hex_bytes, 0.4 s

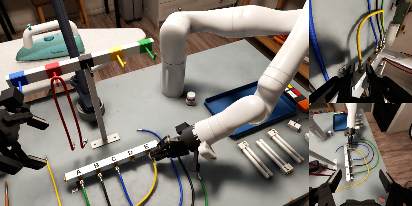R -226 435 302, 65 75 15, 22 1 -98, 85. L 11 720 456, -82 56 -9, -53 -81 -23, 26. Camera 779, 0 73 68, 100 1 0

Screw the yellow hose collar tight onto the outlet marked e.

7FF8007FF800800800001805936553A678097555AC
